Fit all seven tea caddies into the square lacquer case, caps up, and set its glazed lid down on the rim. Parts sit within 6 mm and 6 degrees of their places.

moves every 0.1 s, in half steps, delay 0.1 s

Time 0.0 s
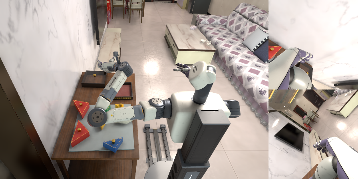C539 R589673538411505546546511588096t515488623i521606624m504606625r487607622l472604602e664739490 L459646508486507599592464516096t515512623i521394624m504394625r487393622l472396602e457671401

hold
R500496500 L500496500
R500488500e500488500 L500488500e500488500
R500476500e501474498 L500476500e501474498
R500464500e501462498 L500464500e501460498
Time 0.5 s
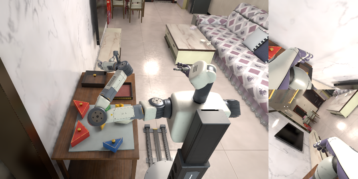C539 R589672538411505546546511588096t515488623i521606624m504606625r487607622l472604602e664738490 L459644508486507599592464516096t515512623i521394624m504394625r487393622l472396602e456671402

R501454498e499456504 L501454498e499458502
R500448500e494452509 L500448500e497458507
R500452500e496454505 L500452500e498460506
R500456500e497456501 L499456502e499458504
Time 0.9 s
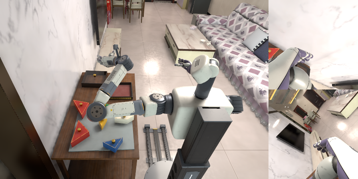C539 R589661538411504546546511588096t515488623i521606624m504606625r487607622l472604602e664729491 L459634508485507599592464516096t515512623i521394624m504394625r487393622l472396602e456662402

R500458500e500458500 L500456500e500458500
R500460500e501460498 L500460500e501458498
R500460500e501458498 L500460500e501458498
R500458500e500458500 L500458500e501458498
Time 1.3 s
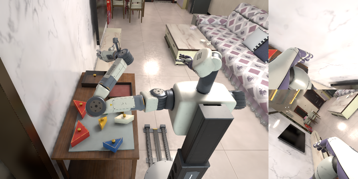C539 R589652538411505546546511588096t515488623i521606624m504606625r487607622l472604602e664720491 L459625508486507599592464516096t515512623i521394624m504394625r487393622l472396602e456653403

R500456500e500458500 L500458500e500458500
R500458500e501458498 L500458500e501456498
R500458500e500456500 L500456500e500456500
R500460500e500458500 L500460500e500458500
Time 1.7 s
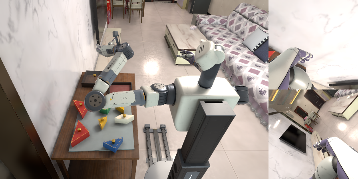C539 R589643538411505546546511588096t515488623i521606624m504606625r487607622l472604602e664710491 L459615508486507599592464516096t515512623i521394624m504394625r487393622l472396602e456644403

R500460500e500460500 L500462500e500460500
R500460500e501460498 L500460500e500458500
R500458500e501458498 L500458500e500458500
R500462500e504460495 L500462500e502456494
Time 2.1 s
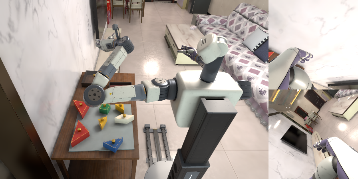C539 R589635538411505546546511588096t515488623i521606624m504606625r487607622l472604602e664702491 L459607508486507599592464516096t515512623i521394624m504394625r487393622l472396602e456635402

R500474500e506470490 L500474500e504460491
R500488500e506484491 L500488500e503476493
hold
hold
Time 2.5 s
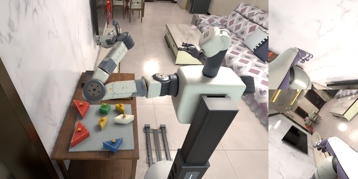C539 R589630538411504546546511588096t515488623i521606624m504606625r487607622l472604602e665695489 L459602508486507599592464516096t515512623i521394624m504394625r487393622l472396602e457628401

hold
R500498500 L500498500
hold
B504500500
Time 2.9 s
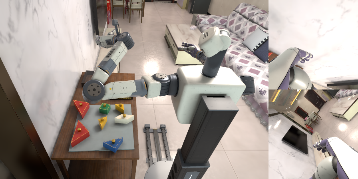C539 R589630538411505546546511588096t515488623i521606624m504606625r487607622l472604602e665695489 L459602508486507599592464516096t515512623i521394624m504394625r487393622l472396602e457628401

B515500500
B529500500
B543499500
B553499499
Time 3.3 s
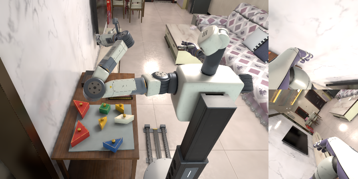C539 R589629542411504546546510588096t515488623i521606624m504606625r487607622l472604602e664695495 L459601512486507599592464516096t515512623i521394624m504394625r487393622l472396602e456628407

B560500499
B561500500
B559499500
B553499500
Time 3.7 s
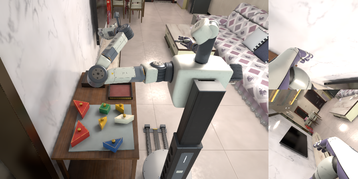C539 R588630572411505546546511588096t515488623i521606624m504606625r487607622l472604602e664695519 L458602542486508599592464516096t515512623i521394624m504394625r487393622l472396602e456628431

B543500499
B530500500
B515500500
B504500502
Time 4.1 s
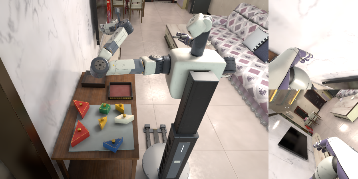C539 R588630590411505546546511588096t515488623i521606624m504606625r487607622l472604602e664695538 L458603560486508599592464516096t515512623i521394624m504394625r487393622l472396602e455628451

B499500506
B499500512
B500500518
B500500524
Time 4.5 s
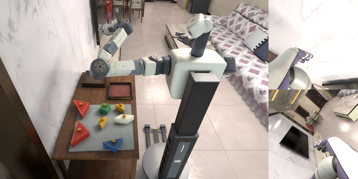C539 R586629587411504545545511589096t515488623i521606624m504606625r487607622l472604602e662695541 L456602555484507598592464517096t515512623i521394624m504394625r487393622l472396602e456628449

B501500530
B501500537
B500500542
B500500547
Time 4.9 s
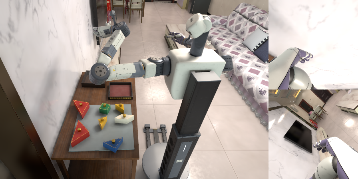C539 R573630587407504535536511593096t515488623i521606624m504606625r487607622l472604602e655695546 L447602542474507596589464527096t515512623i521394624m504394625r487393622l472396602e457628437

B500500551
B500500557
B500500562
B500500566
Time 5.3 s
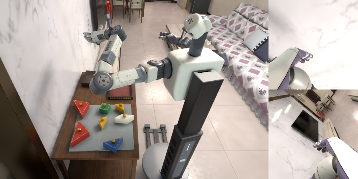C539 R557630583403504522523511597096t515488623i521606624m504606625r487607622l472604602e642695555 L438602522461507592585464539096t515512623i521394624m504394625r487393622l472396602e463628417

B500500570
B500500574
B500500576
B500500579
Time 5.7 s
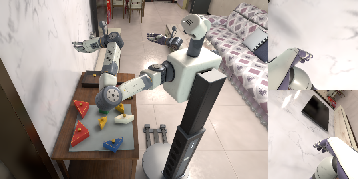C539 R529630571400504499499511599096t515488623i521606624m504606625r487607622l472604602e622695563 L428602483441507580574464557096t515512623i521394624m504394625r487393622l472396602e475628391

B500500581
B500500584
B500500584
B500500586
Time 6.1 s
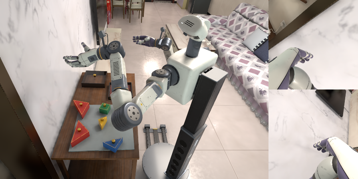C539 R508630556403504478478511597096t515488623i521606624m504606625r487607622l472604602e597695567 L428602448425507566560464572096t515512623i521394624m504394625r487393622l472396602e495628365

B500500586
B500500587
B500500587
B500500586
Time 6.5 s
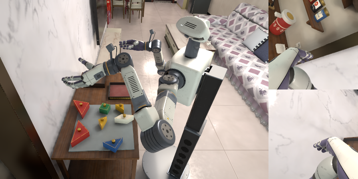C539 R487630531411504454454511588096t515488623i521606624m504606625r487607622l472604602e570695565 L437602407411507545540464585096t515512623i521394624m504394625r487393622l472396602e524628343

B500500585
B500500585
B500500581
B500500579
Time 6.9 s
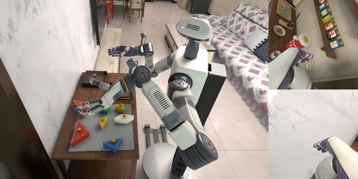C539 R472630498428504431431511572096t515488623i521606624m504606625r487607622l472604602e545695556 L459602365402507518514464592096t515512623i521394624m504394625r487393622l472396602e556628330

B500500576
B500500573
B500500569
B500500566
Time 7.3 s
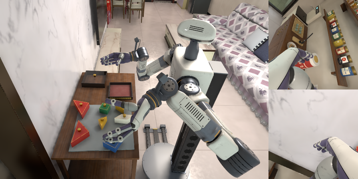C539 R467630470445504416417511555096t515488623i521606624m504606625r487607622l472604602e525695542 L484602338400507496493464593096t515512623i521394624m504394625r487393622l472396602e587628325

B500500562
B500500558
B500500553
B500500547
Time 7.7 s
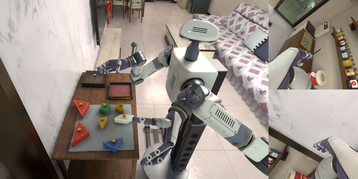C539 R468630448461504408409511539096t515488623i521606624m504606625r487607622l472604602e511695528 L508602320403507478477464590096t515512623i521394624m504394625r487393622l472396602e613628326

B500500542
B500500536
B500500531
B500500524
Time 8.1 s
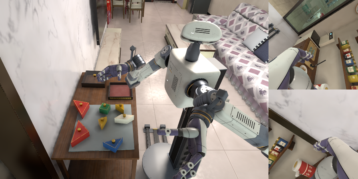C539 R471630433473505404404511528096t515488623i521606624m504606625r487607622l472604602e504695517 L526602311406507466466464587096t515512623i521394624m504394625r487393622l472396602e630628330

B500500518
B500500513
hold
hold
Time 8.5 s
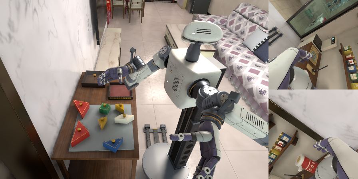C539 R472630427478505403403511523096t515488623i521606624m504606625r487607622l472604602e501695512 L534602308408507461461464585096t515512623i521394624m504394625r487393622l472396602e638628333

hold
hold
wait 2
Rm500498500
Ri498500500m500481499r500489501l500498501
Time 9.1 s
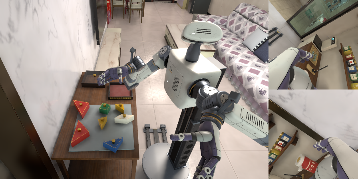C539 R472630427477505403403511523096t515488623i521606624m504606625r487607622l472604602e501695512 L534602308408507461461464585096t515512623i521394624m504394625r487393622l472396602e638628333

Ri496500500m500456485r500458494l502476507
Ri495500500m502445462r502437467l506446496
Rm502458456r503449447l507439468
Ri498500500m502482468r502476456l504462454
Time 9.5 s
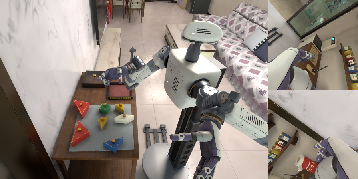C539 R472630427477505403403511523081t515488623i517606624m504562610r488563614l474578609e501695512 L534602308408507461461464585096t515512623i521394624m504394625r487393622l472396602e638628333

Rr501496479l502488463
Rm500499494l500500483
Rm500500496r500501495l501500494
hold
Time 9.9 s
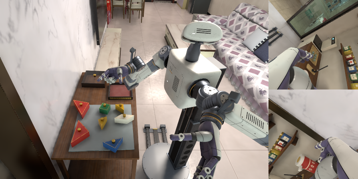C539 R472630427477505403403511523072t515488623i516605624m506544577r490539570l478539561e501695512 L534602308408507461461464585096t515512623i521394624m504394625r487393622l472396602e638628333

R497504497504500501500r500500498
R492510493509498504500r500500499e500500500
R487516488515496506500
R482524486520496508500e499498502
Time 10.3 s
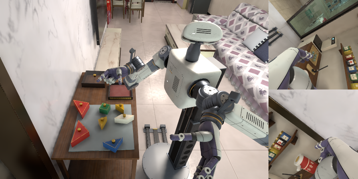C539 R472631426478507403403509523072t515488623i516605624m506544575r490540567l479539559e500695512 L534602308408507461461464585096t515512623i521394624m504394625r487393622l472396602e638628333

R478530485528494511500e499498497
R474536479534492512500e497498497
R470542477537490515500e496496500
R468550478541488516500e497496503
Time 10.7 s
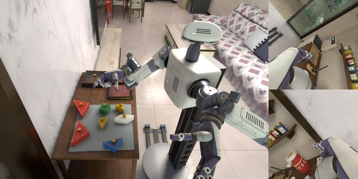C539 R466639422482527406402496518072t515488623i516605624m506544575r490540566l479539559e500695512 L534602308408507461461464585096t515512623i521394624m504394625r487393622l472396602e638628332

R463558481545486518500e497496503
R460562482548484519500e497494503
R458568485550480520500e497494503
R457572489552478521500e495494502
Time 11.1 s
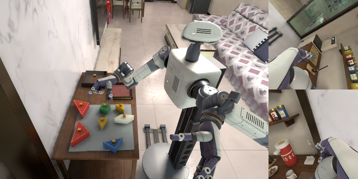C539 R459652418486555418402478502072t515488623i516605624m506544575r490540566l479539559e499694513 L534602308408507461461464585096t515512623i521394624m504394625r487393622l472396602e638628333

R454574492552474521500e495496502
R454576497552472521500e495494502
R452576502549470522500e494494504
R454576507548468521500e494494504
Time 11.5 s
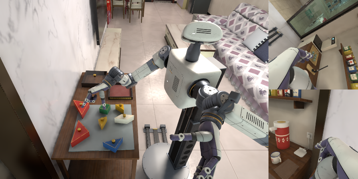C539 R449670417489580442409468473072t515488623i516605624m506544575r490540566l479539559e498692513 L534602308408507461461464585096t515512623i521394624m504394625r487393622l472396602e638628333

R454578514548466521500e496494505
R455576516545466522500e496494505
R453574520541466521500e496496505
R457570522537466519500e495496502
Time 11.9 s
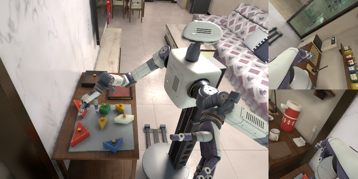C539 R439686421487594468425469441072t515488623i516606624m506544575r490540566l479539559e497691514 L534602308408507461461464585096t515512623i521394624m504394625r487393622l472396602e638628333

R458566524536466519500e497496503
R460562525532466517500e497494503
R464558526528468516500e497494503
R466552525526470517500e497496503
